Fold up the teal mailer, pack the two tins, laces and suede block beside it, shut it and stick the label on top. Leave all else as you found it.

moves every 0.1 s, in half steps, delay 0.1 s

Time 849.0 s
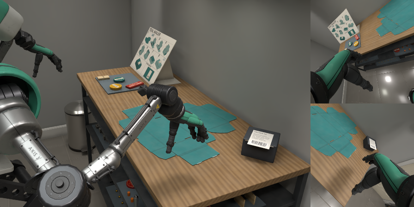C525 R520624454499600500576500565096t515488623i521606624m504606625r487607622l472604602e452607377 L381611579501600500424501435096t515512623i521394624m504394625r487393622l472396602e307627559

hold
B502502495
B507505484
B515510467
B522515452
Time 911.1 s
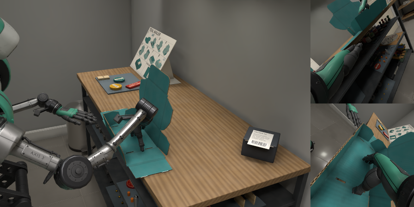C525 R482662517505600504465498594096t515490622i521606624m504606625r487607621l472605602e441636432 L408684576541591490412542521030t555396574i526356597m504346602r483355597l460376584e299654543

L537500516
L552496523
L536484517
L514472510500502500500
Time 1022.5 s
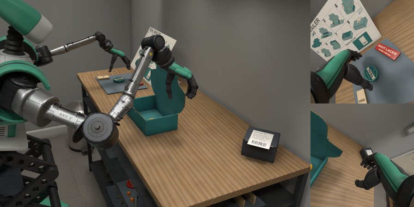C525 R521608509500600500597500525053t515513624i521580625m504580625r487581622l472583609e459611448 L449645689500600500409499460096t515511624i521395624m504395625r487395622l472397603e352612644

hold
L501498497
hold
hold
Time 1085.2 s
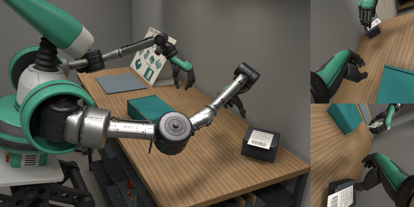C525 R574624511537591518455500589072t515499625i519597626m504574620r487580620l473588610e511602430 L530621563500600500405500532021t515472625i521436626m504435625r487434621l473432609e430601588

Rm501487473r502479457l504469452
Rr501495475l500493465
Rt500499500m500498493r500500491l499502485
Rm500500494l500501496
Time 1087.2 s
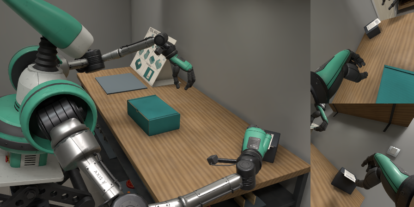C525 R582635471540551576522414546032t515514625i515579625m506543574r490540566l478539560e483639394 L530621563500600500405500532021t515472625i521436626m504435625r487434621l473432609e429601588

hold
hold
hold
hold
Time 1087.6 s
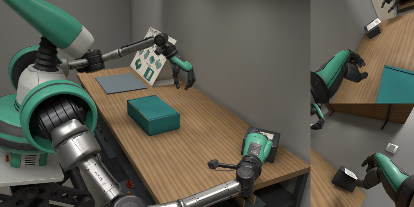C525 R582636471540550577523414544032t515514625i515579625m506543574r490540566l478539560e482639395 L530621563500600500405500532021t515472625i521436626m504435625r487434621l473432609e430601588

R498498501
hold
hold
hold
R520530523t500506500i500495500
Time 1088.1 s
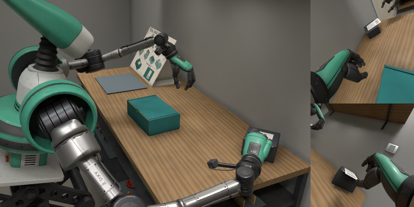C525 R582636471540550577523414545032t515514625i515579625m506543574r490540566l478539560e482639395 L530621563500600500405500532021t515472625i521436626m504435625r487434621l473432609e430601588

R539556546
R541556557502498499500t500506500i500495500
R534534550t500505500i500495500
R525516544t500505500i500495500
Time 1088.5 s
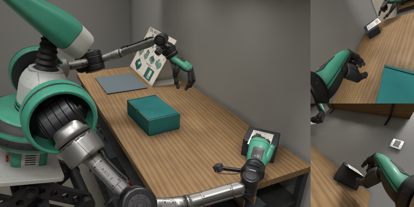C525 R589645480539550577523413544024t515520625i515575625m506543574r490540566l478539560e487641406 L530621563500600500405500532021t515472625i521436626m504435625r487434621l473432609e429601588

R517504537t500505500i500495500
R510500522t500505500i500495500e513490513
Rt500505500i500495500e506494498
Rt500505500i500495500
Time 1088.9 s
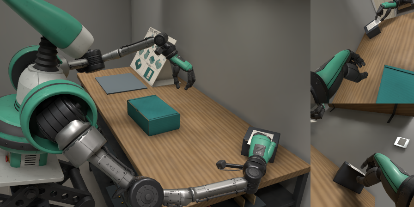C525 R592647486540550577523413544014t515527625i515568626m506543574r490540566l478539560e492639413 L530621563500600500405500532021t515472625i521436626m504435625r487434621l473432609e430601588

Rt500505500i500494500
Rt500505500i500494500
Rt500506500i500494500
Rt500506500i500494500
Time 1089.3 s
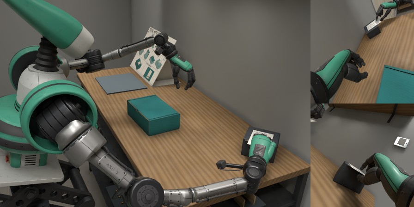C525 R592646486540550577523413544006t515532625i516562626m506543574r490540566l478539560e492640413 L530621563500600500405500532021t515472625i521436626m504435625r487434621l473432609e430601588

Rt500506500i501494500
R499498498t500506500i501494500
Rt500506500i501494500
Rt500503499i500496499
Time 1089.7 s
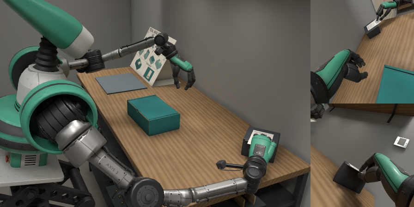C525 R592646486540550577523413544000t515539625i516556626m506543574r490540566l478539560e492640413 L530621563500600500405500532021t515472625i521436626m504435625r487434621l473432609e430601588

R500500500t501514494i502485494m500500498r500500498l501500499
Rt503526487i505473486m500500497r500500497l501500497
Rt505535481i507468480r500500497
R500504500498500501500m501500497r500500497l501500497
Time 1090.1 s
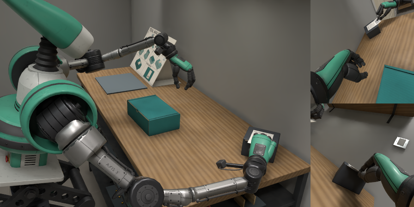C525 R592646486540549577522413544000t515541624i516553626m506543572r490540564l479539558e492639413 L530621563500600500405500532021t515472625i521436626m504435625r487434621l473432609e430601588

Rt504531483i507468480m501500497r500500497l501500497
R499504498t504530484m500500497r500500497
Ri507468481m500500497r500500497l500500498
Rm500500497r500501497l500500498
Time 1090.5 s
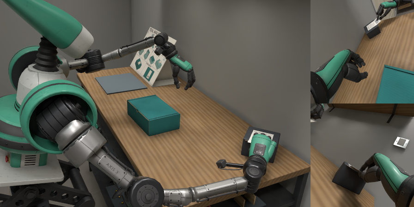C525 R593646486540549577523413544000t515543623i516553625m506543568r490540560l479539554e492639413 L530621563500600500405500532021t515472625i521436626m504435625r487434621l473432609e430601588

R499500498t504529484m500500497l500501498
R499494498
R499486498m500500497r500501498l500501499
R500478500
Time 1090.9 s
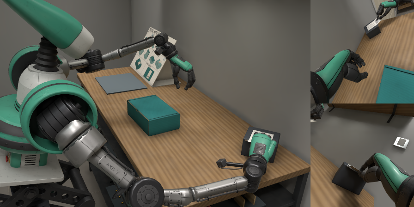C525 R593645486540550577523413544000t515543623i516553625m506543566r490541558l479540553e492639413 L530621563500600500405500532021t515472625i521436626m504435625r487434621l473432609e430601588

R502468503
R504460509t504528485m500501499r499501499l500501499
R506454513
R507452517
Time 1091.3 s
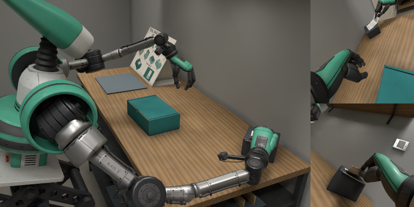C525 R593638487540550577523413544000t515545622i516553625m507544563r490542556l478541552e493638412 L530621563500600500405500532021t515472625i521436626m504435625r487434621l473432609e430601588

R508446516i507467480m500501499r500501499
R506444513
R503440508
R500438500
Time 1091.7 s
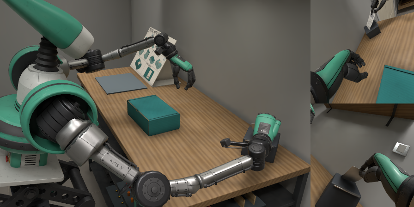C525 R595628490539550577523413545000t515545622i517553625m507545562r490542556l478541551e496634412 L530621563500600500405500532021t515472625i521436626m504435625r487434621l473432609e430601588

R496440493e509476474
R492448484e503478469
R468476492500496500500e489496466
R430514511500488500500e469522465
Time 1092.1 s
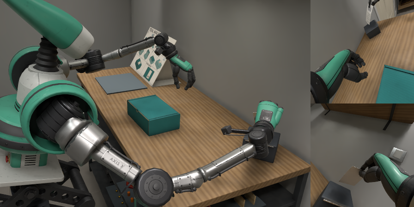C525 R594616489540550577523413545000t515545622i517553625m507545562r490542556l478541551e498629408 L530621563500600500405500532021t515472625i521436626m504435625r487434621l473432609e430601588

R401546528500482500500e457540464
R391554535502480499500t505526487r500501500
R390554533502480499500
R389554529500478500500
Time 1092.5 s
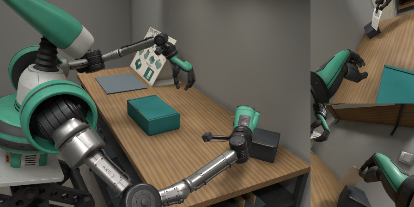C525 R573625495530550581517413547000t515545622i517553625m507545562r490543556l478541551e490636400 L530621563500600500405500532021t515472625i521436626m504435625r487434621l473432609e430601588

R387554526500478500500e452530475
R386556524500478500500
R392550529500482500500
R403540542
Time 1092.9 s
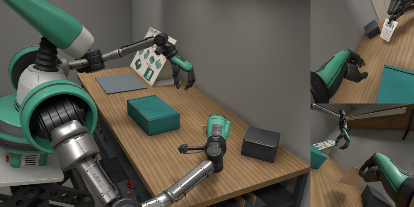C525 R550636500518550585510413549000t515545623i517553625m507545562r490543556l478541551e479643395 L530621563500600500405500532021t515472625i521436626m504435625r487434621l473432609e430601588

R420522564500500500500
R437502589500512500500e501506509
R449486597500520500500
R454480589500522500500
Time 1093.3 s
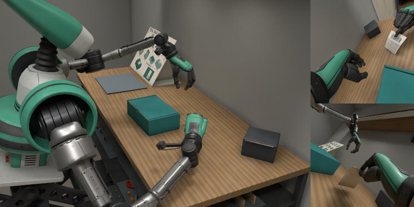C525 R534639514521550584512413549000t515545623i517553625m507545562r490543556l478541551e474647395 L530621563500600500405500532021t515472625i521436626m504435625r487434621l473432609e430601588

R456476578502522499500e576436502
R447474572503526498500e587424514
R432474567502534499500e569448538
R418472565500540500500e541496571
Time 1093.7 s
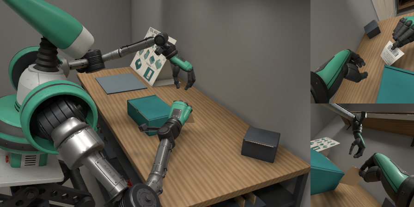C525 R524635530536549580520413545000t515545623i517553625m507545562r490543556l478541551e487636397 L530621563500600500405500532021t515472625i521436626m504435625r487434621l473432609e430601588

R410466563498544501500e514536604
R417460566498548501500
R433450576500552500500
R443446587500556500500
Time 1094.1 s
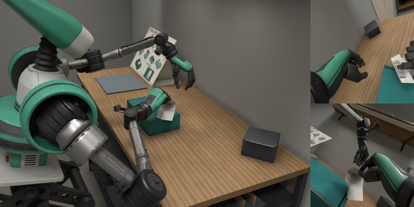C525 R508627543558550564533413537000t515545623i517553625m507545562r490543556l478541551e492640417 L530621563500600500405500532021t515472625i521436626m504435625r487434621l473432609e430601588

R439440592500556500500
R439446577501548502500e446482681
R460468541501528502500e473476603
R488488511t506525486i507467479
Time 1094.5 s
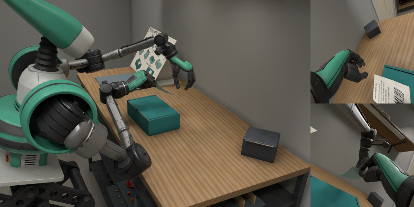C525 R496617560577550540544413523000t515545623i517553625m507545562r490543556l478541551e482644457 L530621563500600500405500532021t515472625i521436626m504435625r487434621l473432609e430601588

hold
hold
hold
hold
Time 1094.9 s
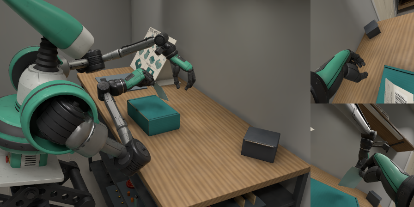C525 R496616560577550539545413522000t515545622i517553625m507545562r490543556l478541551e481643461 L530621563500600500405500532021t515472625i521436626m504435625r487434621l473432609e430601588

R498500501
hold
hold
hold
